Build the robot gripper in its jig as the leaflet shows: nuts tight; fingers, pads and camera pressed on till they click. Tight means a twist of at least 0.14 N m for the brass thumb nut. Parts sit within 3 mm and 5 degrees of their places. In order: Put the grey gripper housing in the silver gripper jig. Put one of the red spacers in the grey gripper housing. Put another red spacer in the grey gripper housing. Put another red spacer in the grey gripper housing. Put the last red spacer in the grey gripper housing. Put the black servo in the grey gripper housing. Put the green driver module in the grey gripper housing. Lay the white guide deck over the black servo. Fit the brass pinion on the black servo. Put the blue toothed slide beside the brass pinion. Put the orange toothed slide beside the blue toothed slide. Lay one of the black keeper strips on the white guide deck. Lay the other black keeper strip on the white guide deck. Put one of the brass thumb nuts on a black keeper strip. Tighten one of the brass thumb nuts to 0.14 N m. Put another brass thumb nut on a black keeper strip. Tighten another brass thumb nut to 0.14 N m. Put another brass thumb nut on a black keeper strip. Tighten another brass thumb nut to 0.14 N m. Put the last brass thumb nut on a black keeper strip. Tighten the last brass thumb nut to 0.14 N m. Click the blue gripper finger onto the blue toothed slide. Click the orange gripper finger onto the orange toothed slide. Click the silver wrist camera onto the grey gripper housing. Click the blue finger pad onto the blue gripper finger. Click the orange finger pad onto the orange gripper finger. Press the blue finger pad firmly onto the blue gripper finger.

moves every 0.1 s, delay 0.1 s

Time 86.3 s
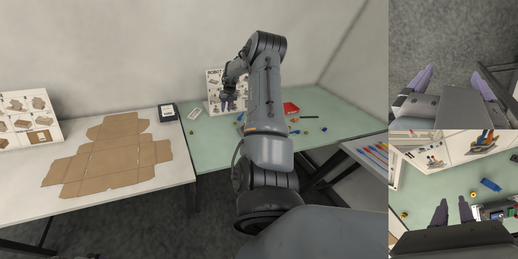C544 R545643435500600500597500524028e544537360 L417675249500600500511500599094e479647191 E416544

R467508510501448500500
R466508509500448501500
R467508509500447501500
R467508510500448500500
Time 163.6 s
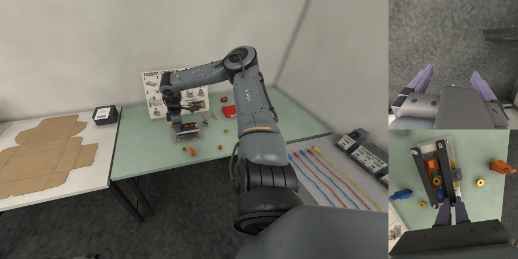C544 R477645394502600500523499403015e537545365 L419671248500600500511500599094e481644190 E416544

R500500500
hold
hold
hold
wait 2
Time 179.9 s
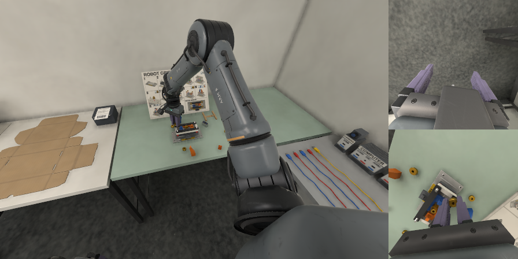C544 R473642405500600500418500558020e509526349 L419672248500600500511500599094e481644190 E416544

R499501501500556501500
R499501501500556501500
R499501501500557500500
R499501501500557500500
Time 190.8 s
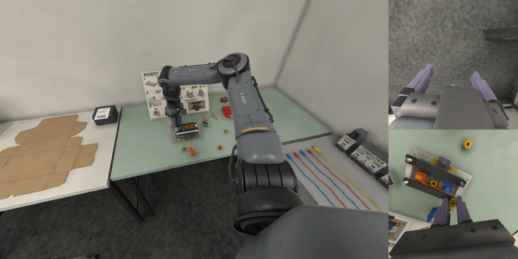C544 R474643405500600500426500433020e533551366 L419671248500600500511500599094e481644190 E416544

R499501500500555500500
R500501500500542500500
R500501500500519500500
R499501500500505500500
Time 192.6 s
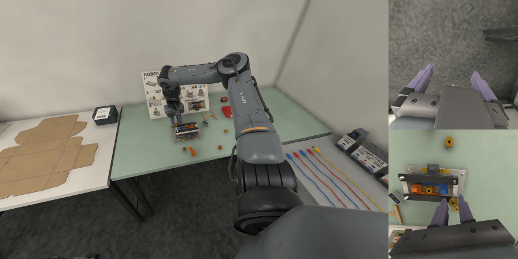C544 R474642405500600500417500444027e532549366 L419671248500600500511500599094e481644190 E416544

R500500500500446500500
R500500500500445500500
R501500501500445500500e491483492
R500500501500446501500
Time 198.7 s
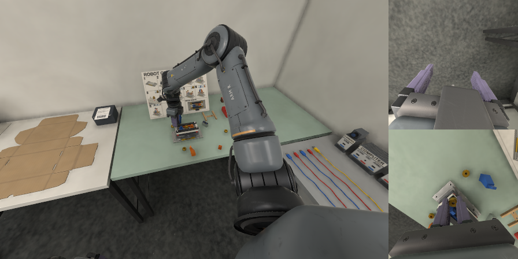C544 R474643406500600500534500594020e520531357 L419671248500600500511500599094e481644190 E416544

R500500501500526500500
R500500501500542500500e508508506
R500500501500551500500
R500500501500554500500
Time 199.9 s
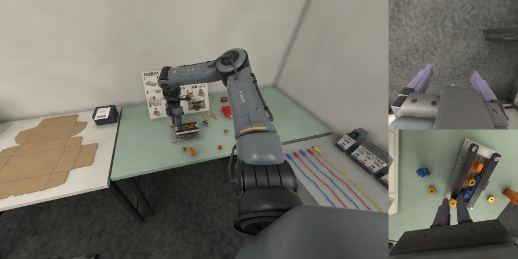C544 R474643406500600500561500421020e532548366 L419671248500600500511500599094e481644190 E416544

R500500500500546500500e499500500
R500500500500531500500
R500500500500521500500e499500500
R500500500500519500500e498496499
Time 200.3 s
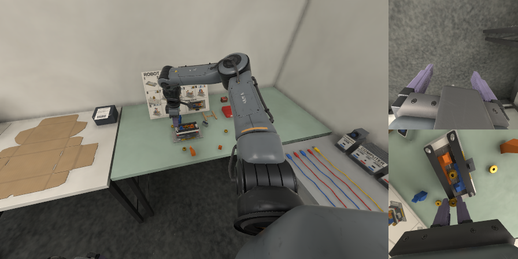C544 R474643406500600500497500400020e533551367 L419671248500600500511500599094e481644190 E416544

R500500500500518500500
R500500500500518500500
R500500500500527500500e499499500
R500500500500542500500e498497499
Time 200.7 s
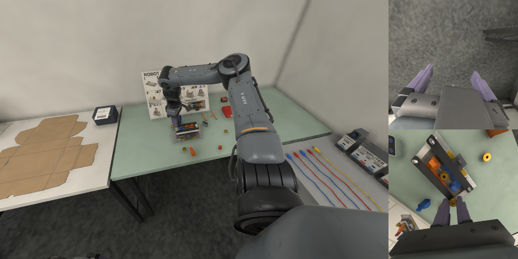C544 R474643406500600500469500405020e533551367 L419671248500600500511500599094e481644190 E416544

R499500500500551500500e500501500
R500500500500500500500e500500500
hold
hold
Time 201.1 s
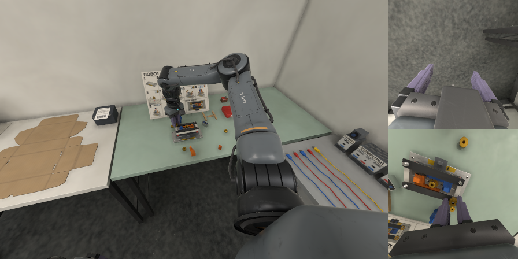C544 R474643406500600500436500424020e533550366 L419671248500600500511500599094e481644190 E416544

hold
hold
R500500500500502500500
R500500500500514500500e500500500
R500500500500528500500e500498499
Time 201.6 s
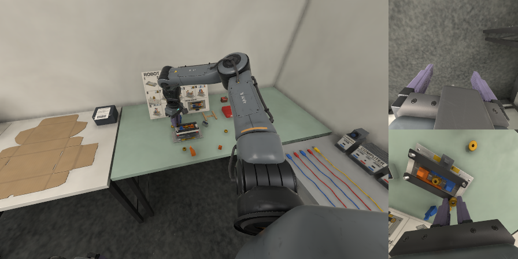C544 R474643406500600500440500420020e533550366 L419671248500600500511500599094e482644190 E416544

R500499500500533500500
R500499500500534500500
R500499500500534500500e502500500
R500500500500534501500
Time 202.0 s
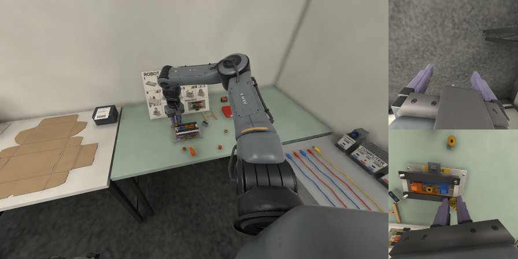C544 R474643406500600500411500455020e533552367 L419671248500600500511500599094e481644190 E416544

R500500500500535500500
R500499500500533500500e501507502
R500500500500520500500
hold
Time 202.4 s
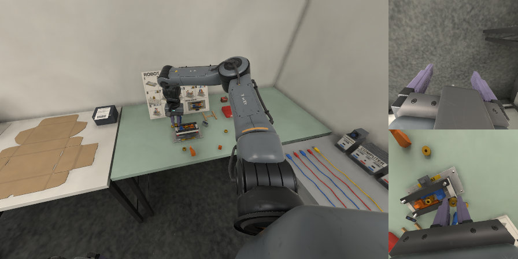C544 R474643405500600500400500505020e534554367 L419671248500600500511500599094e481644190 E416544

hold
R500500501500500500510
hold
hold
hold
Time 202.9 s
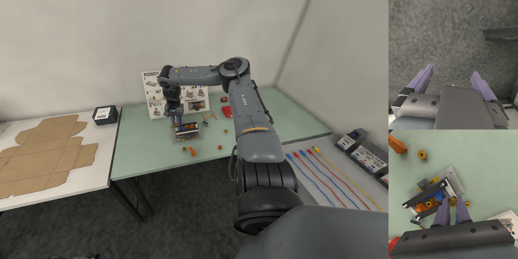C544 R474643406500600500401500510020e534554367 L419672248500600500511500599094e482644190 E416544

R500498500
R502488499500496500500e503489497
R507478500500489500500e506476493
R519481502500472500500e514473491
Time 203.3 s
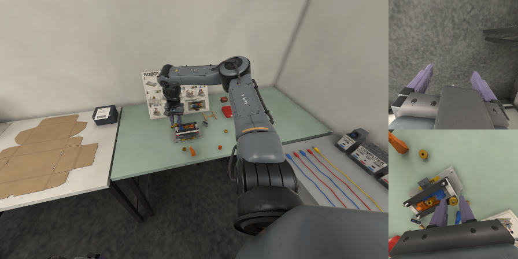C544 R474641405500600500400500508030e534552367 L419672248500600500511500599094e482644190 E416544

R531491502500456500500e522476491
R537498501499449500500e524479490
R538501501499448500500e522481490
R537502502500448500500
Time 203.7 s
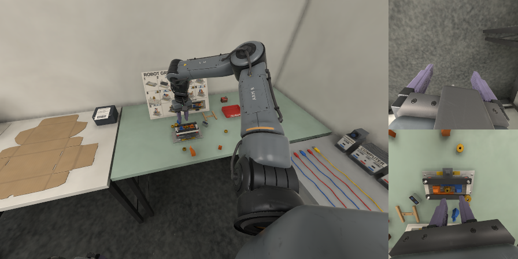C544 R486635406500600500413500450030e542541363 L419672248500600500511500599094e482644190 E416544

R536502502500448500500
R536504502500448499500
R536505502500447499500
R536507502500447500500
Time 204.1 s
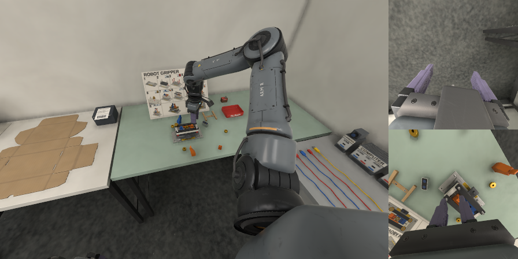C544 R502637407500600500476500403030e549532357 L419672248500600500511500599094e482644190 E416544

R536508502500448500500e502483488
R537508502500448500500e498484489
R536509502500447500500
R536509502500447500500
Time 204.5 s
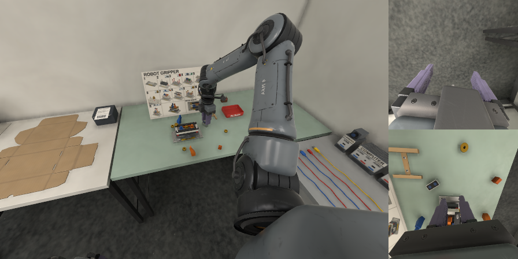C544 R519640408500600500554499416030e550525352 L419671248500600500511500599094e481644190 E416544

R536509502500448500500
R536509502500448500500
R536510502500448500500
R534510502500451500500
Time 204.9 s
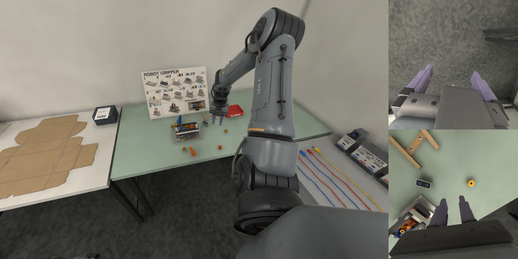C544 R535644409501600500598499482030e548522351 L419671248500600500511500599094e481644190 E416544

R530512501500456500500
R520515501501471501500
R510516501501486501500
R503510501500494500500
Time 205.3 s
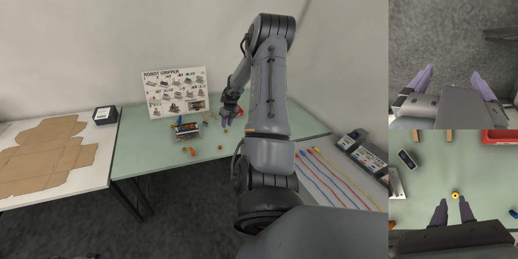C544 R548650409500600500590500543030e546524353 L419671248500600500511500599094e481644190 E416544

R500503500
hold
hold
hold
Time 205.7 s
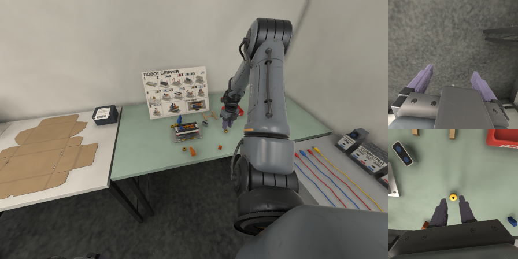C544 R549653409500600500588500548030e545526354 L419671248500600500511500599094e481644190 E416544

R500500500500500500508
hold
hold
hold
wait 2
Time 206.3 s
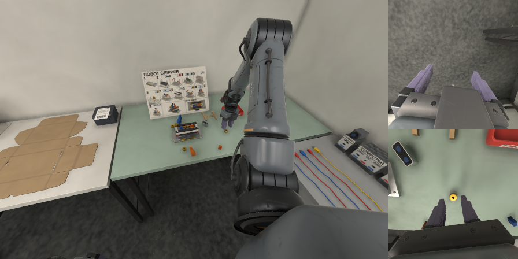C544 R549653409500600500588500548038e545526354 L419671248500600500511500599094e481644190 E416544

R500504500
R500512500500501500500
R500517499
R500516499
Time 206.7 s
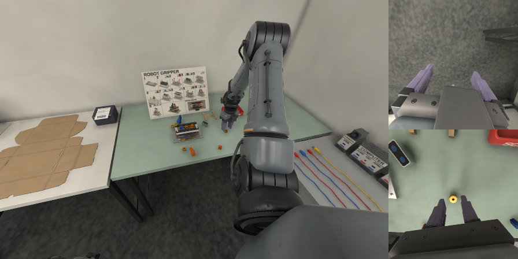C544 R549656409500600500588500548038e546527355 L419671248500600500511500599094e481644190 E416544

R500511500
R500505500
hold
hold
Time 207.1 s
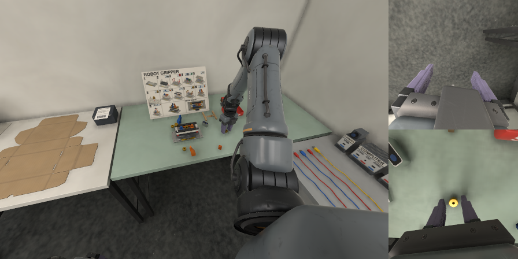C544 R549660409500600500588500548038e546531357 L419671248500600500511500599094e481644190 E416544

hold
hold
R500500501500500500463
hold
R500500500
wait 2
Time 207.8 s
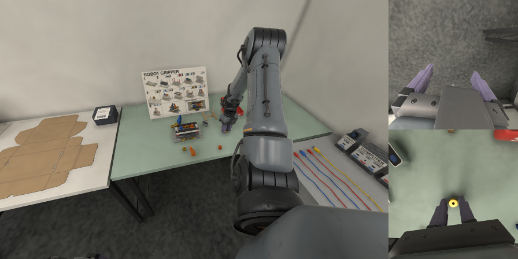C544 R549660409500600500588500548022e546531357 L419671248500600500511500599094e481644190 E416544

hold
R497496500500495500500
R492488500500487500500
R485483501500474500500
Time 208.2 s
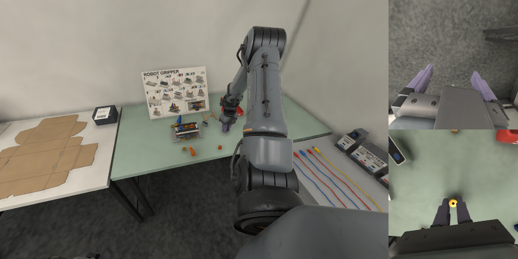C544 R548659409500600500585500553020e545530357 L419671248500600500511500599094e481644190 E416544

R478484502500461500500
R473487502500454500500
R471487501500451500500
R471487501500451500500
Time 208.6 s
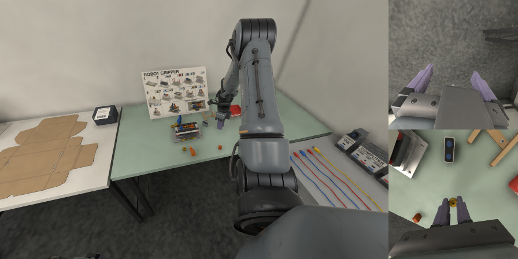C544 R537652410500600500539500592020e537526355 L419671248500600500511500599094e481644190 E416544

R472487502500451500500e469495494
R472487503500451500500
R471487502500451500500
R471487501499451500500
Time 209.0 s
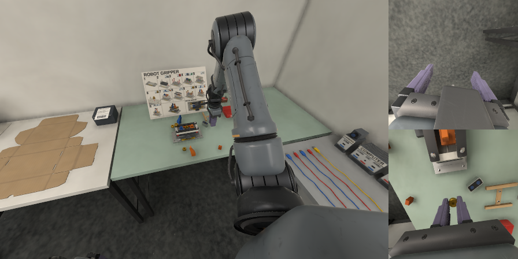C544 R525646411500600501464500593020e523523352 L419672248500600500511500599094e481644190 E416544

R472487501499451500500
R472487502500451500500
R472487502500451501500
R473488502500453501500
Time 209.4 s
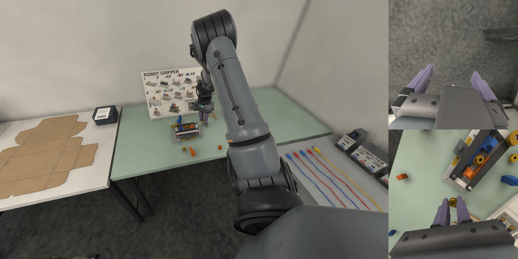C544 R512640411500600500409500542020e511523348 L419672248500600500511500599094e481644190 E416544

R475489502500457500500
R480495501500465500500
R487502501500477500500
R494505500500488500500
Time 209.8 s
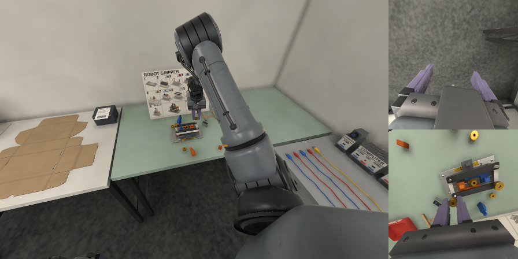C544 R502637412500600500401500484020e502524345 L419672248500600500511500599094e482644190 E416544

R498503500
R500501500500499500500
hold
hold
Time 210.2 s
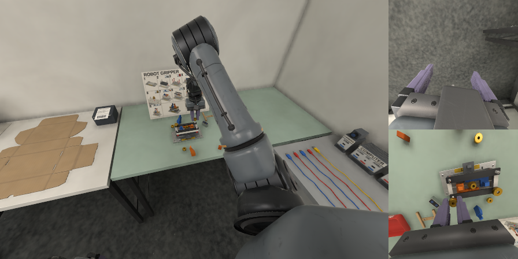C544 R501638412500600500403500476020e500526345 L419672248500600500511500599094e481644190 E416544

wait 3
R500501500
R500503500
R501504500
R501504500
R500504500
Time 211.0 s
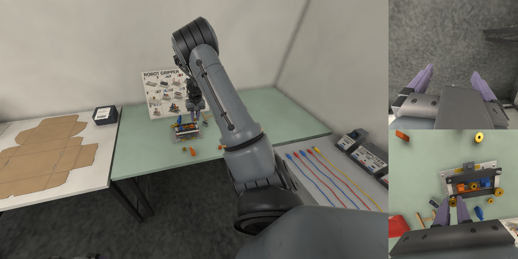C544 R501640412500600500403500477020e500526346 L419672248500600500511500599094e482644190 E416544

R500505500
R500505500
R500505500
R500504500500513500500
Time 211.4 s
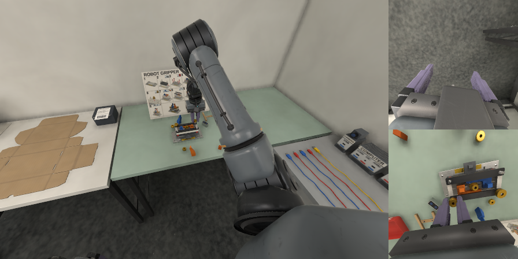C544 R501642412500600500403500477020e500527346 L419672248500600500511500599094e482644190 E416544

R500502500500536500500
R500500500500551500500
R500501500500556500500e517494503
R500501500500556500500
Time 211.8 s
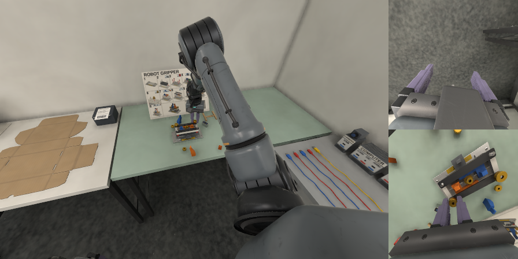C544 R501643412500600500403500524020e505526347 L419672248500600500511500599094e482644190 E416544

R500501500500556500500
R500501500500556500500
R500501500500556500500
R500501500500557500500
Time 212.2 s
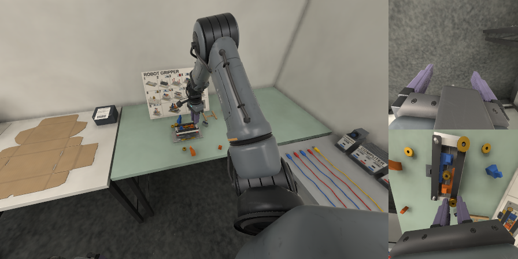C544 R501642412500600500455500590020e513523349 L419671248500600500511500599094e481644190 E416544

R500501500500556500500
R500501500500556501500
R500501500500556501500
R500501501500556500500
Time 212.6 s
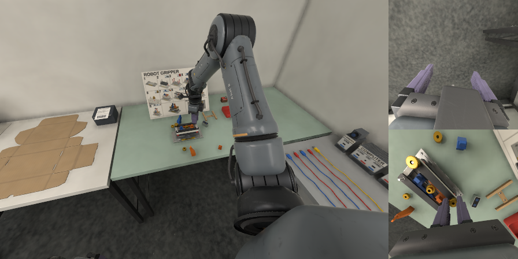C544 R501642412500600500541500591020e523524352 L419671248500600500511500599094e481644190 E416544

R500501501500556500500e516506507
R500501501500556500500
R500501501500556500500
R501501501500556500500
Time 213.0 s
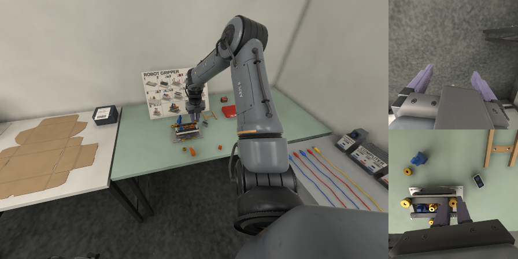C544 R501643412500600500596500528020e531526355 L419672248500600500511500599094e482644190 E416544

R501501500500556500500
R501501500500556500500
R501501500500556500500
R501501500500556500500e513513506
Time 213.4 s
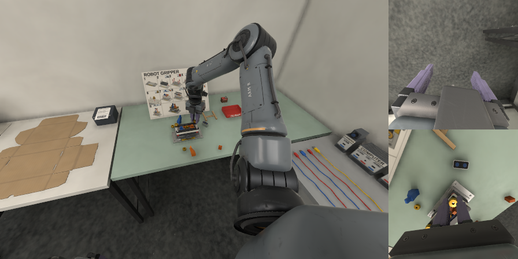C544 R501643412500600500583500444020e540532358 L419672248500600500511500599094e482644190 E416544

R501501500500556500500
R501501500500556500500
R501501500500556500500
R501501500500557500500
